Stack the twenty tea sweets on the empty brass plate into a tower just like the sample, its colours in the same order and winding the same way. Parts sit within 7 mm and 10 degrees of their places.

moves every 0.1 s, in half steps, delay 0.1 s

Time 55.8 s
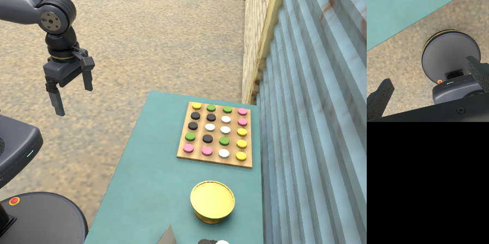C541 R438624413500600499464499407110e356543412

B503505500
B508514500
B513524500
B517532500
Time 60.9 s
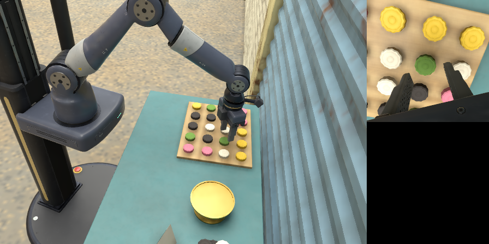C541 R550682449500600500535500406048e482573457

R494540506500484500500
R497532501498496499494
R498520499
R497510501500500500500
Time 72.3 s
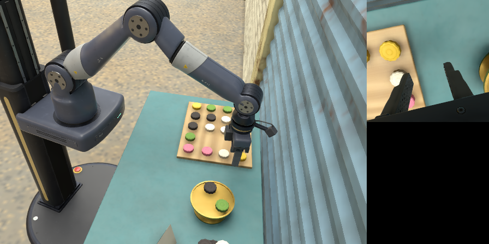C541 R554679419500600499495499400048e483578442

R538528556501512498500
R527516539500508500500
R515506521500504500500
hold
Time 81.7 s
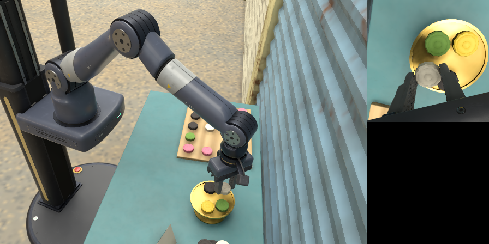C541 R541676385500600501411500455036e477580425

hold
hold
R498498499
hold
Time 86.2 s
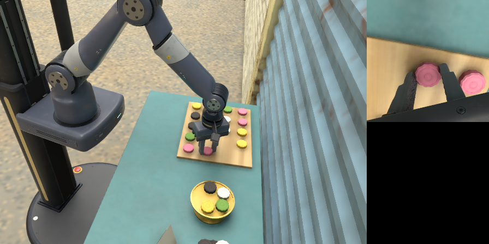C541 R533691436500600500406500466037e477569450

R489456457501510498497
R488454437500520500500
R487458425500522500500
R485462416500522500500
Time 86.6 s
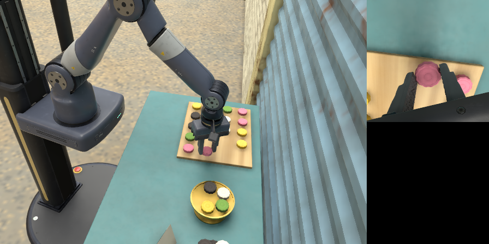C541 R532682425500600500403500476037e471565444

R483470413500524500500
R484474411500524500500
R484480411499522502500
R484486411499522502500
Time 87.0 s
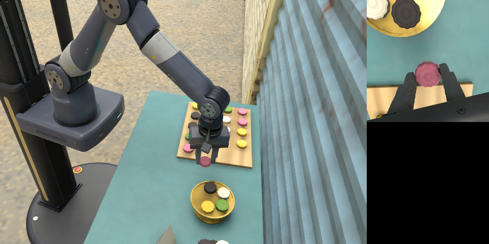C541 R528676406500600501400500493037e467565436

R484494411500524500500
R485500416500522500500
R488506435500520500500
R491508451498516499500
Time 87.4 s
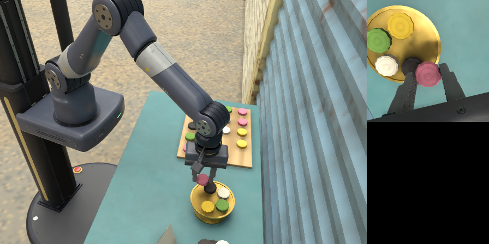C541 R525675387500600501401500510037e467570427

R495506475498510499500
hold
R497498501
hold
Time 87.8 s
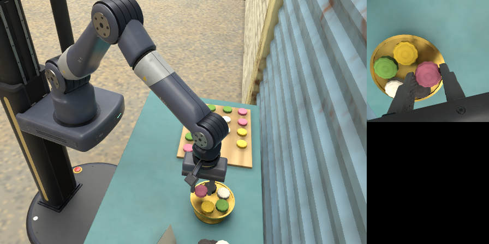C541 R524676382501600500401500517037e467571425

R499500502
R499510502
R499522502
R497524501499500502500
R497518501
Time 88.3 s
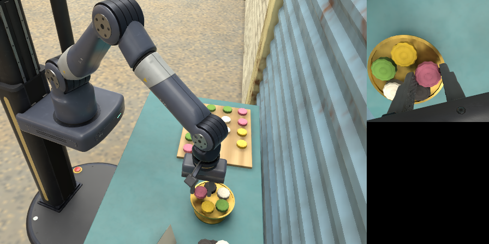C541 R525679382501600500401500517037e468572425

R499510502
R499504502501500498507
hold
hold
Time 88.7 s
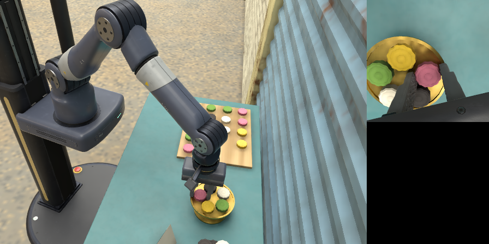C541 R524682383500600500401500516041e469573424

hold
R498496499500500500504
R499478502
R497456508
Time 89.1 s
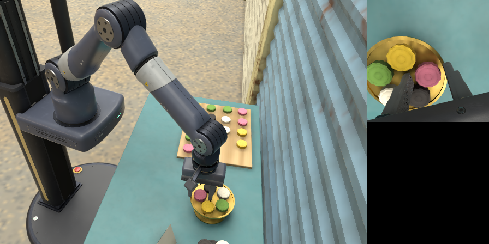C541 R524682383500600500401500517048e469573424

R495440526500504500500
R495436544500506500500
R491450568500508500500
R491474587500508500500
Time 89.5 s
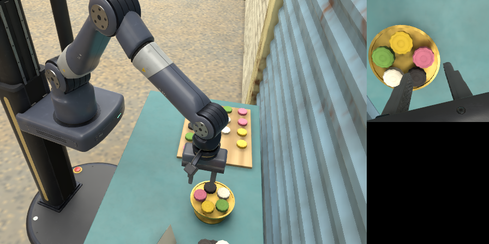C541 R524670388500600500402500519048e464566429

R491498594500508500500
R489510598500508500500
R490520596502508501500
R491528594502510501500
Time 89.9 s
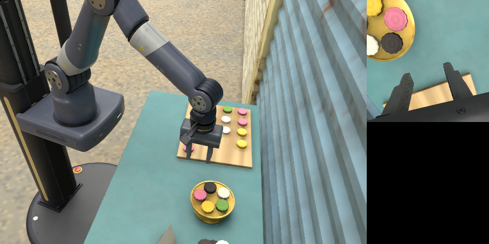C541 R522669410500600500403500526048e461559442

R492534590500510500500
R490534589500508500500
R490536589500508500500
R492538590500508500500
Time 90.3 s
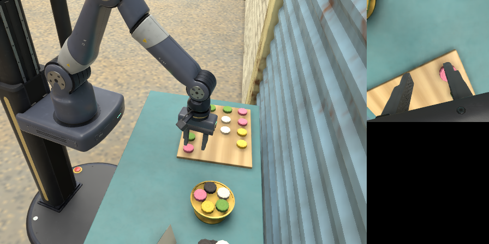C541 R520676431500600499405500532048e463558450

R492538586503508499500
R492534578503508499500
R492528567500508500500
R493520551500506500500
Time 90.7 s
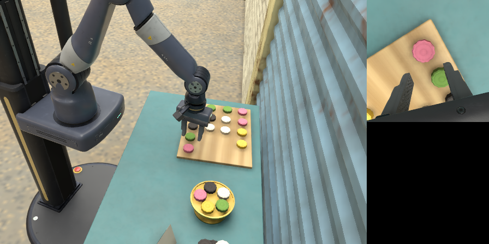C541 R519685449500600500408500538048e467559458

R495508526
hold
hold
hold
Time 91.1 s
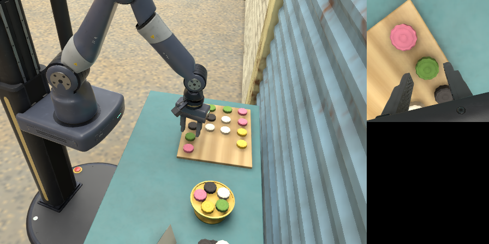C541 R518686454500600500408500540048e467560459

R500500500
hold
R498508499500498500500
R498524499500492500500
R498528499500490500495
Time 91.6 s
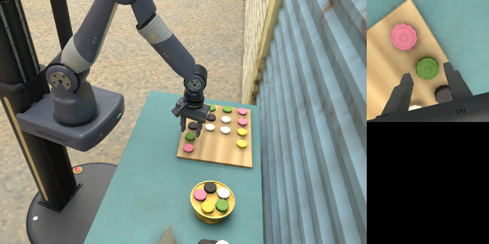C541 R519687454500600500408500539048e468560459

R500518500
hold
R498500499
R498500499500500500491
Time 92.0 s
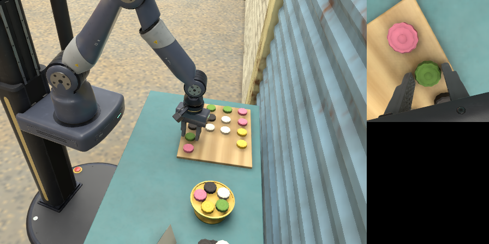C541 R519692454500600500406500535043e471562459

hold
R499496497
R500478488
R506460476
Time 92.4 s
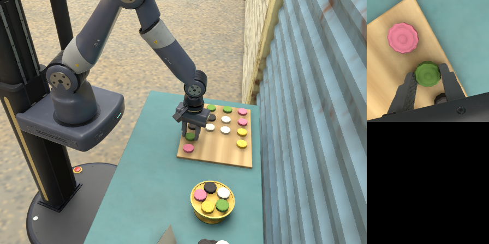C541 R519691454500600500406500535036e471562459

R513450451501498498500
R521448428501494498500
R526454412500492500500
R531460401500492500500
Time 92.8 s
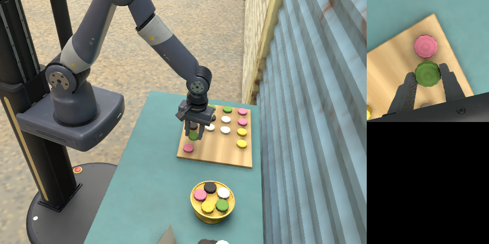C541 R523680441500600500406500533036e465559452

R530466398500492500500
R530472395500492500500
R531476394500492500500
R533480395498492499500
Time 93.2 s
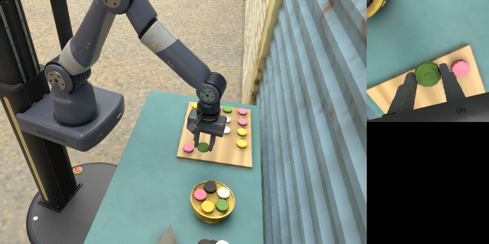C541 R530674419500600501404500527036e468563442

R531486396498492499500
R533490395498492499500
R530496398498492499500
R528500406498492499500
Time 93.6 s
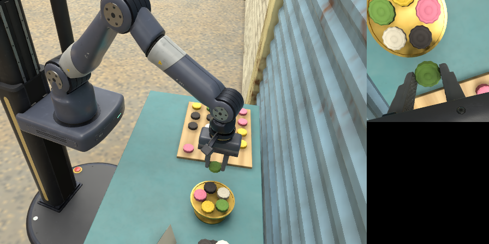C541 R537671395500600501402500521036e472572431

R523506420500492500500
R516508442500494500500
R507504471
hold
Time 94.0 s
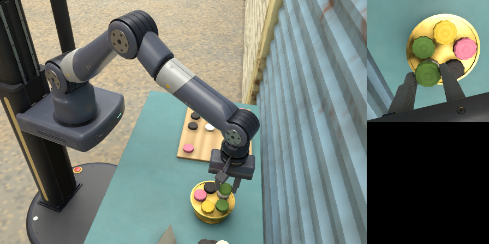C541 R542673380500600501401500516036e476581423

R499498502
hold
hold
hold
R500498500
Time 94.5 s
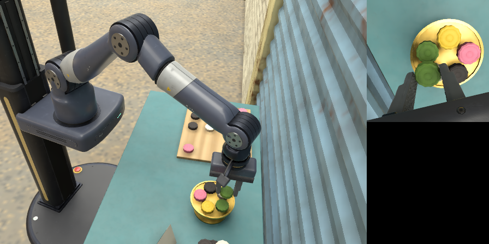C541 R542673380500600501401500516036e476581423

hold
R499500502
hold
R499498502
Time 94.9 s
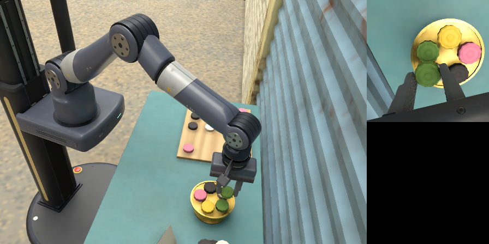C541 R542673380500600501401500516036e476581423

hold
R499504502
R499516502
R499524502
R499522502
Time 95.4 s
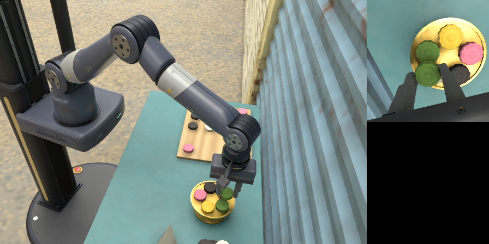C541 R542675380500600501401500516036e477582423

R499514502
R497506501
R498502499498500499507
hold
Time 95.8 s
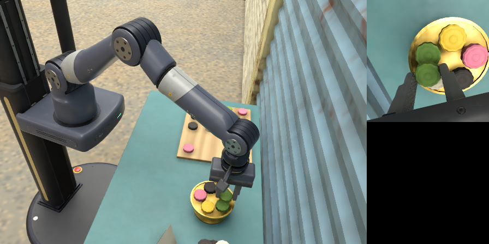C541 R542678380500600500401500516041e478583423

R499498502
hold
R498488503500500500505
R497468505
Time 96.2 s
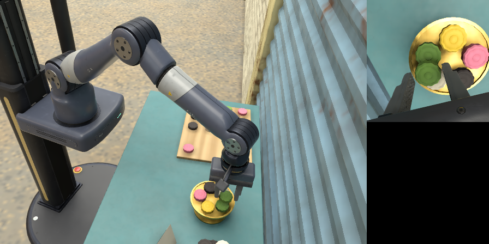C541 R542677380500600500401500516048e477583423

R490454520
R479450544
R469462566500498500500
R462488580
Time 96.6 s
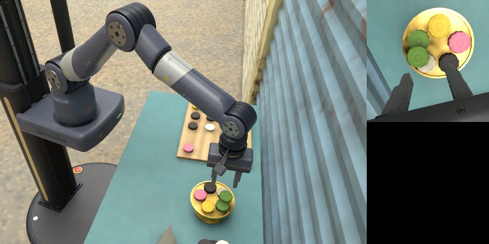C541 R540669387501600500401501516048e474576427

R461510586
R461524586
R462532588502498501500
R462536588
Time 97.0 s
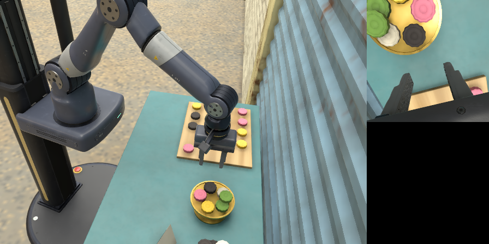C541 R530673408500600500401500514048e468564439

R463536583
R461538582
R463538579500498500500
R464536577
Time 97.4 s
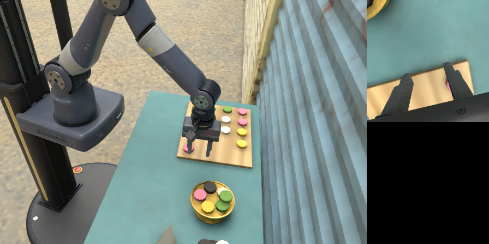C541 R523680424500600500401500514048e466562445

R469530570
R477518554
R482510536
R490504515
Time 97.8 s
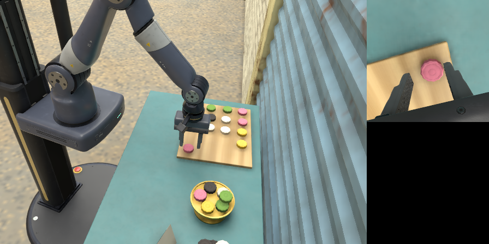C541 R517686439500600500401500513048e466560452

hold
hold
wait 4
R499500497
hold
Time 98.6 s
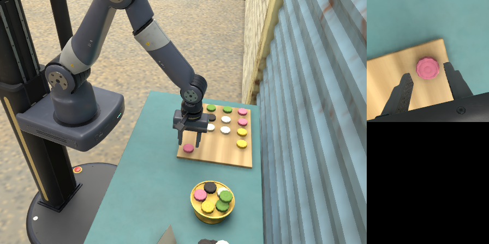C541 R517687439500600500401500513048e466560452

hold
hold
R497514501500498500500
R497530501500498500494
R500524500
